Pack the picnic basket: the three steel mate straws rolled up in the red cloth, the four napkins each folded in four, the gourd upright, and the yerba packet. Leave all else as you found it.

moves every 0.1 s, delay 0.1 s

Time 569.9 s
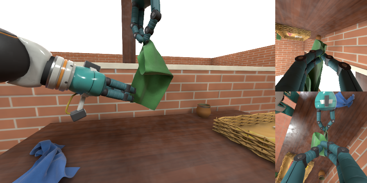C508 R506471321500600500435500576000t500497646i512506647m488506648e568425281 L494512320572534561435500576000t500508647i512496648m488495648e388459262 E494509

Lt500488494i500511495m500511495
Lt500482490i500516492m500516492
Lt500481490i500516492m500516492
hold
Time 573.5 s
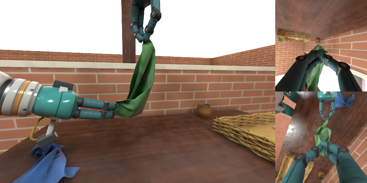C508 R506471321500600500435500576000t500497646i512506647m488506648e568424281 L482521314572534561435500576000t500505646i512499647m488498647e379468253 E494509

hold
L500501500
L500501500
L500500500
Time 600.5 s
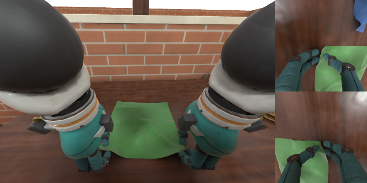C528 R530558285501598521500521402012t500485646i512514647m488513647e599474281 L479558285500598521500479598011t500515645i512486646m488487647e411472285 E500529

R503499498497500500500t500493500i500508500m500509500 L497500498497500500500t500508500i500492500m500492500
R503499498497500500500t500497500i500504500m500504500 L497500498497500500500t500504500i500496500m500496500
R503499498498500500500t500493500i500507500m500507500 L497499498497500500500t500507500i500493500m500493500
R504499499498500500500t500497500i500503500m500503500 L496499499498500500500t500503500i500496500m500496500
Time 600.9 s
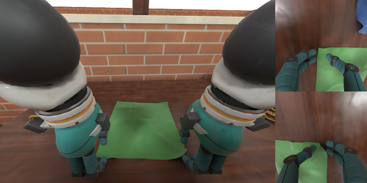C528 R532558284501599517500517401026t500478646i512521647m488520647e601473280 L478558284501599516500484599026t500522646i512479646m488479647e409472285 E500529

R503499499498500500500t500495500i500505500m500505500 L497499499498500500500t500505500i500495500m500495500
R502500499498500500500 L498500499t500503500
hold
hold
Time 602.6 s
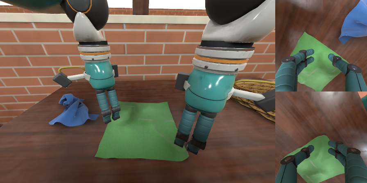C528 R528545287500600502445501417037t500472646i512526647m488526647e600467281 L478545307500600501445499583037t500527646i512474647m488474647e411464285 E500529

R489499502500519501500 L507500528500481499500
R489500501500519501500e491500505 L508500524500481500500
R488501501500519500500 L511500522500481500500
R487501502500519500500 L515500522500481499500
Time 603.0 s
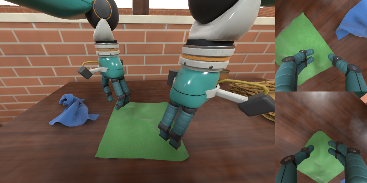C528 R523545287500600501423500437037t500472646i512526647m488526647e596468283 L481545319500600499423501563037t500527646i512474647m488474647e417466288 E500529

R485500502500519500500 L518501521500481499500
R484501501500519501500 L520501520501481500500
R482502501500519501500 L523502519501481500500
R482503501500519500500 L525502518500481499500e532503504
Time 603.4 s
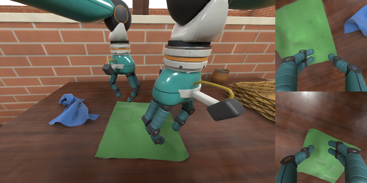C528 R517545288500600500408500462037t500472646i512526647m488526647e590470286 L489545328501600499408502538037t500527646i512474647m488474647e427469290 E500529

R481503501500519500500 L526503517500481499500
R480502501500519500500 L527502516501482500500
R483503500500515500500 L523503512501485500500
R488502500500510501500 L517502508500489499500
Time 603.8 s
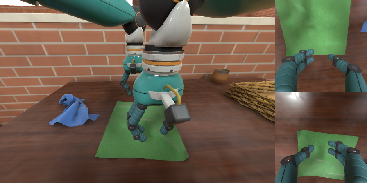C528 R508547288500600500400500490037t500472646i512526647m488526647e582473288 L500547336502600499401502510037t500527646i512474647m488474647e442471291 E500529

R494501500500506501500 L509501504
L503501501501499500500
L500500500
R500500500 L499500500500500500500
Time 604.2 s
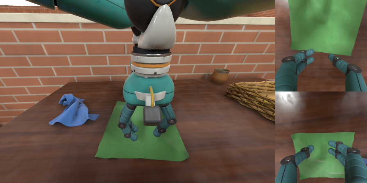C528 R505547288500600500400500501037t500472646i512526647m488526647e579474289 L505547338503600500400503500037t500527646i512474647m488474647e448472291 E500529

hold
hold
R499504499 L500504500
R498509499 L500509499500501500500
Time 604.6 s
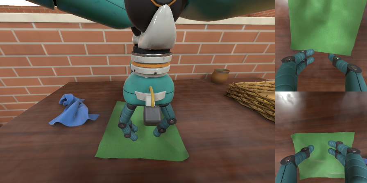C528 R505547288500600500400500501037t500472646i512526647m488526647e579474289 L505547338503600500400503500037t500527646i512474647m488474647e448472291 E500529

R498514498500501500500 L500514499
R497517497500502500500 L500517499500502500500
R496519497 L500519498
R496518498501501500500 L500518498501502500500
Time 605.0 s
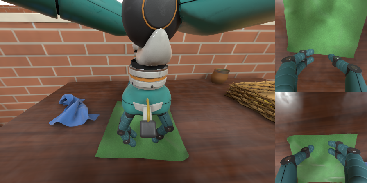C528 R504553287500600500400500502037t500472646i512526647m488526647e577478289 L505553338503600499400503502037t500527646i512474647m488474647e449476291 E500529

R497515498500501500500 L500514499
R498510498500501500500 L500511499500501500500
R499506499 L500506499
hold
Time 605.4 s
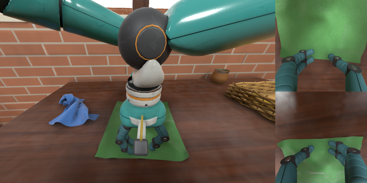C528 R503559287500600500400500504037t500472646i512526647m488526647e575482288 L505559337503600500400503504037t500527646i512474647m488474647e449480290 E500529

R500500500
hold
hold
R500501500 L500502500
R500503500 L500504501
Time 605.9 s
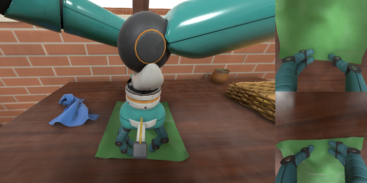C528 R503560287500600500400500504037t500472646i512526647m488526647e575482288 L505560337503600500400503504037t500527646i512474647m488474647e449480290 E500529

R500504500 L500504500
R500504500 L500504500
L500505500
R501504500m500501500 L501505500
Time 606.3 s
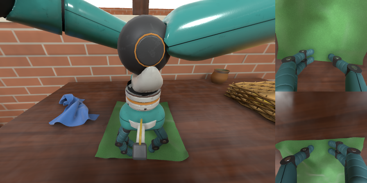C528 R502561287500600501400500504037t500472646i512526646m488526647e575483288 L505561337502600500400502504037t500527645i512474647m488474647e450481290 E500529

hold
L500505500
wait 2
L500505500500500500500
Rt500501500 L500504500500500501500m500499500
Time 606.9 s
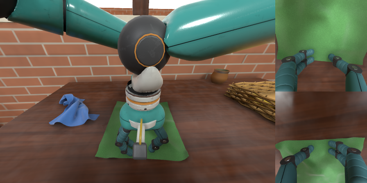C528 R502561287500600500400500503037t500472645i512526646m488526646e575483288 L505561337502600500400502504037t500528645i512474646m488474646e451481290 E500529

R501503500i500501501m500501500 L500503500
L500503500500500501500
Li500499501
Lm500498501
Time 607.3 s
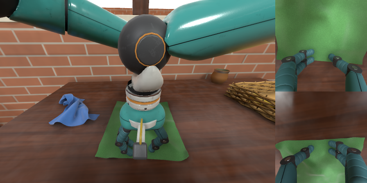C528 R503560287500600500400500504037t500472645i512526646m488527646e575483288 L505561337500600500400500504037t500528645i512474646m488474646e452481290 E500529

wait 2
Li500498501m500498501
L499503500500500499500
L499504500t500499500
Lm500498501
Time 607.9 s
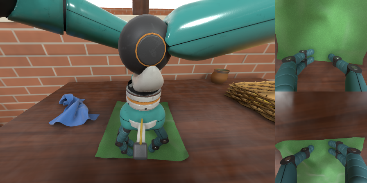C528 R503561287500600500400500504037t500473645i512526647m488527646e575483288 L505561337502600500400502504037t500527645i512474647m488474647e451481290 E500529

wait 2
Rt500502500i500498500m500499500 Lt500497500i500502500m500502500
R500504500t500507498i500494499m500495499 Lt500492498i500506499m500506499
R500504500500500500500t500512497i500491498m500491498 L500504500499500499500t500487496i500510497m500510497
R501504500500500501500t500512497i500490498m500490498 Lt500487496i500510497m500510497
Rt500509497i500492498m500492498 L499504500t500491497i500508498m500508498
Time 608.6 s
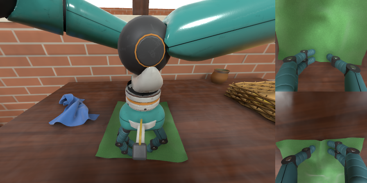C528 R502561287499600500400499503027t500479644i512522645m488523646e575483288 L505561337502600500400502504025t500520644i512479645m488479645e451481290 E500529

Rt500507498i500493499m500493499 L499503500500500499500t500494499i500506499m500506499
R501502500500501501500t500505499i500495499m500495499 L499503500t500496500i500505500m500505500
R500503500t500504500i500496500m500496500 L499503500t500497500i500504500
R500503500t500503500i500496500m500496500 L500504500500500499500t500497499i500504500m500504500
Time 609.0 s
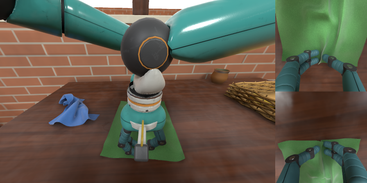C528 R503561287498600501400498504007t500489641i512513643m488513644e576484288 L505562337504600500400504504006t500511641i512487643m488487643e450482290 E500529

R501503500t500503500 Lt500496499i500504500m500504500
R501504500500500501500t500503500i500497500m500497500 L499505500
Rt500504499i500497500m500497500 Li500503500m500503500
Ri500497500m500497500 L499505500500500499500t500497500
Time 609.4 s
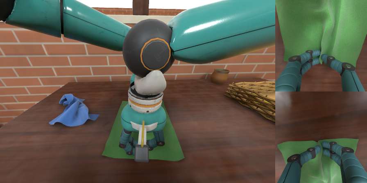C528 R502562287496600501400496504001t500492641i512509643m488510643e577484288 L505562337505600500400505504000t500508641i512491643m488491643e449482290 E500529

R501505500499500500500t500504499i500497500m500496500
R501505500499500501500i500497500 Lt500496499i500503500m500503500
R501504500t500505499i500497500 L499504500
Ri500496499m500496499 Lt500496499i500504500
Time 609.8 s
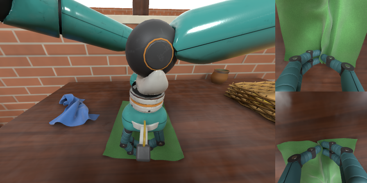C528 R502561287495600501400495504000t500492642i512508644m488509644e578484288 L505562337506600500400506504000t500507641i512491643m488492643e448482290 E500529

R501504500500500500500t500506498i500496499 Lm500503500
Rm500495499 L499504500500500499500i500504499m500504499
Lt500495498
R500503500i500496499 Li500505499
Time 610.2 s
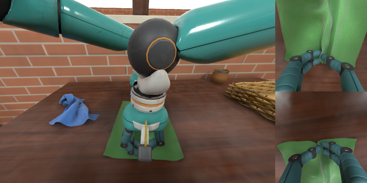C528 R502561287494600501400494504000t500493642i512508644m488509644e578484288 L505562337507600500400507504000t500507642i512492644m488493644e448482290 E500529

hold
hold
Rt500506498i500496499
Lm500504499
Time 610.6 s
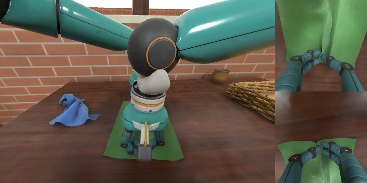C528 R502561287494600501400494504000t500493642i512507644m488509644e578484288 L505562337507600500400507504000t500507642i512493644m488493644e447482290 E500529

L499503500t500495498
R501500500i500495498m500494498 L499500500499500501500
R501495500499500499500 L499495500499500502500t500494498
R500487501t500506498 L500486500500500503500
R500481500500500498500 L500479500i500505498m500504499
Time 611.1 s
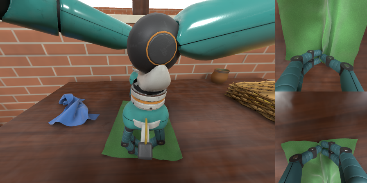C528 R503559286495600500400495504000t500494642i512507644m488507644e578483287 L505560337505600499400505504000t500506642i512493644m488494644e448481290 E500529

R501480499i500495499 L501479499500500502500t500494498
R503481499t500506497m500495498 L502480499500500503500
R506480500i500494498 L505480499m500505498
R508480500499500499500t500507497 L508481499499500502500t500494497i500506498
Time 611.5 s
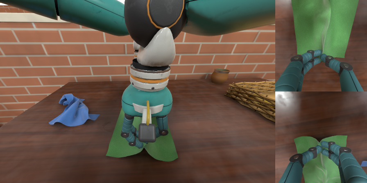C528 R504550286497600500400497504000t500494643i512507645m488507644e579478288 L505550337502600500400502504000t500506643i512493644m488493645e448476291 E500529

R509481500m500494498 L510482499499500502500m500506498
R510482499 L512482499500500502500
R512483499500500499500i500494498 L512483499500500502500t500493497
R513483499 L513484499
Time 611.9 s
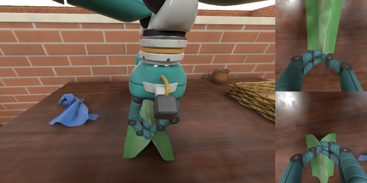C528 R508542286498600500400498504000t500494643i512507645m488507645e583472288 L510542337499600500400499504000t500506643i512493645m488494645e453471291 E500529

R513484499500500499500 L514485500
R515486499 L515485499
R516487499499500499500t500508497 L516487499e516490496
R516487500e514487494 L517488499500500499500e518491495
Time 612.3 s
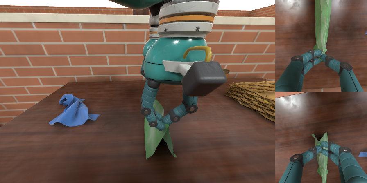C528 R515535286499600500400499504000t500494643i512507645m488507645e589467286 L516534336498600499400498504000t500506643i512493645m488494645e459468289 E500529

R514490500500500499500i500493498 L515490499
R511493499500500499500i500493497 L510493500
R506498499t500508496i500492497m500493497 L505499500
L502500500
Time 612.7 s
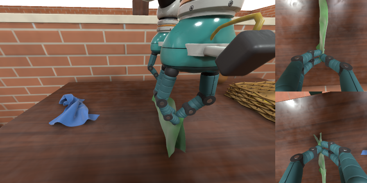C528 R520531286500600500400500504000t500494644i512507646m488507645e594463284 L522531336499600499400499504000t500506643i512493645m488494645e466465288 E500529

hold
hold
hold
hold
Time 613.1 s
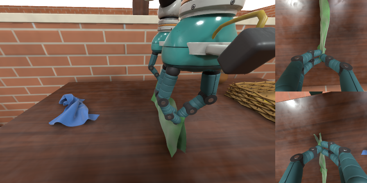C528 R520531286500600500400500504000t500494644i512507646m488507645e594463283 L522531336499600499400499504000t500506643i512493645m488494645e467465287 E500529

hold
hold
hold
hold
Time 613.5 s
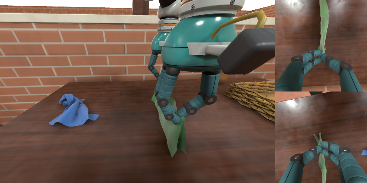C528 R520531286500600500400500504000t500494644i512507646m488507645e594463283 L522531336499600499400499504000t500506643i512493645m488494645e467465287 E500529

hold
hold
hold
R497504500 L496503500500500499500
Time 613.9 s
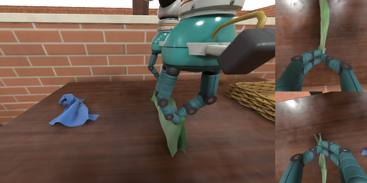C528 R520531286500600500400500504000t500494644i512507646m488507645e594463283 L522531336499600499400499504000t500506643i512493645m488494645e467465287 E500529

R492507500500500499500 L492506501500500498500
R487510500500500498500 L487509502501500497500
R483512501500500497500 L484511501501500497500
R481512501500500497500 L482511501500500496500
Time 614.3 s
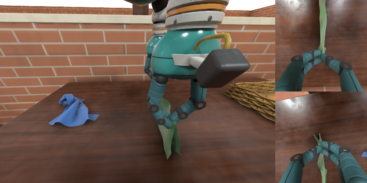C528 R516534286502600500400502504000t500494644i512507646m488507645e590465285 L518534337502600500400502504000t500506643i512493645m488494645e461466289 E500529

R481512501501500496500 L482511501499500495500
R481511501500500495500 L481511501500500495500
R480510501500500495500 L480511501500500495500
R480510501500500495500 L479511501499500495500
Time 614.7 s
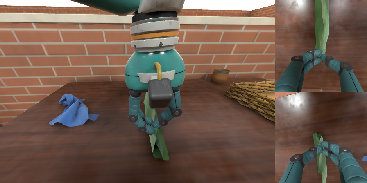C528 R508539286509600499401509504000t500494644i512507646m488507645e578468289 L510539337509600500401509504000t500506643i512493645m488494645e448469291 E500529

R480511500500500495500 L480511501499500495500
R481512500500500495500 L481512501500501494500
R481512501500500494500 L482512501500501493500e473507498
R481512501500500494500 L482513501499500494500
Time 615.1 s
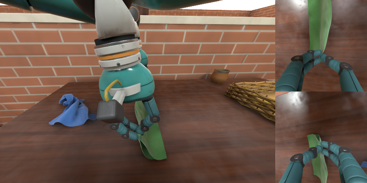C528 R499544286517598499402517504000t500494644i512507646m488507645e564471291 L502544337518598500402518505000t500506643i512493645m488494645e436474291 E500529

R482513501500500494500 L481513501499500494500
R482513501500500494500 L481513500500500493500
R482513501500500493500 L482514500500500493500
R482514500500500493500 L483514501500500493500
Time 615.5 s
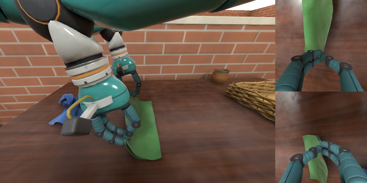C528 R491550287527596499404527504000t500494644i512507646m488507645e550475290 L493549338528596499404528505000t500506643i512493645m488494645e425478289 E500529

R482515500500500494500 L483514501500500493500
R482515501500500494500 L482514501499500494500
R484514501500500494500 L483514501499500494500
R487511500500500496500 L486512501500500495500
